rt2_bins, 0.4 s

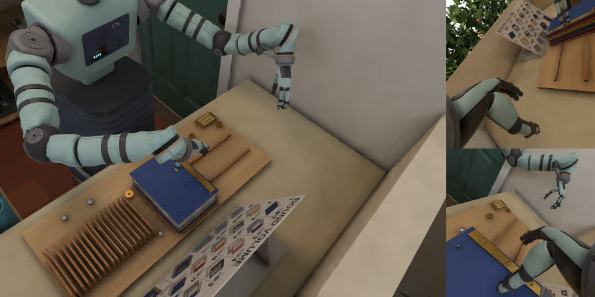R 589 -134 124, -6 1 -100, 18 98 0, 81, tips 13 -10 103, 20 89 104, 5 88 106. L 667 228 168, 0 0 -100, -73 68 0, 60, tips 13 -3 104, 18 -76 105, 4 -76 105. Base. Camera 913 -549 858, -30 55 -78, 81 58 10

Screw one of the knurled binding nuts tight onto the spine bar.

0 123 134 133 128 128 128 58 128 142 130 128 116 129 128 119 128 128 128 128 128 128 128 66 128 128 128 128 128 128 128 128 128 128 128 128
